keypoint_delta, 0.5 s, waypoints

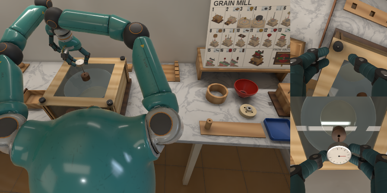R -339 513 688, 0 98 19, -100 0 4, 36, tips 0 -27 145, 12 26 147, -12 25 147. L -481 545 862, 0 100 0, 98 0 21, 34, tips 0 26 146, 12 -25 147, -12 -25 146. Base. Camera 1667, -5 75 66, 100 6 0

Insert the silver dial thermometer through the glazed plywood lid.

R499508499485501498514501497t500514496i500490497m500490497 L500500500505499500496499500t500500500i500500500m500500500 B500500500
